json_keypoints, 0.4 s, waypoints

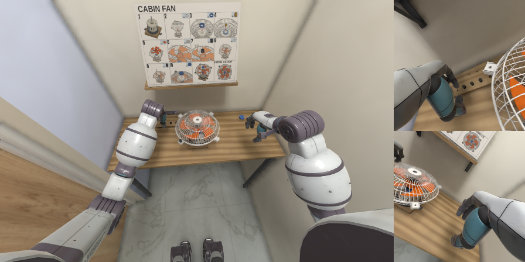R 510 -315 229, 13 -1 -99, 99 1 12, 58, tips 22 19 153, 34 97 155, 9 97 155. L 733 152 105, 3 1 -100, -98 -17 -3, 11, tips 24 -36 133, 26 -81 136, 8 -54 93. Base. Head -5 51. Camera 141 -7 732, 62 -6 -78, -9 -100 0
{"right": {"points": [494.8, -313.6, 347.9, 471.2, -315.3, 224.0, 548.5, -314.2, 233.8], "thumb": [21.5, 18.9, 152.9], "index": [33.6, 97.4, 154.7], "middle": [8.8, 97.1, 154.7]}, "left": {"points": [728.9, 150.9, 225.4, 717.1, 149.3, 104.9, 748.0, 154.6, 105.9], "thumb": [24.4, -35.7, 133.3], "index": [26.2, -80.8, 135.5], "middle": [8.5, -54.1, 92.8]}, "base": [0.0, 0.0, 0.000], "head": [-0.090, 0.894]}

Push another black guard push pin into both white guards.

{"right": {"points": [495.0, -313.2, 347.9, 471.2, -314.8, 223.9, 548.5, -313.8, 233.6], "thumb": [21.3, 18.6, 153.0], "index": [33.6, 97.5, 154.7], "middle": [8.7, 97.9, 154.4]}, "left": {"points": [794.1, 171.3, 176.5, 784.5, 171.0, 55.9, 815.5, 171.0, 57.4], "thumb": [24.6, -35.6, 133.6], "index": [26.2, -80.9, 135.5], "middle": [8.5, -54.1, 92.6]}, "head": [-0.089, 0.894]}
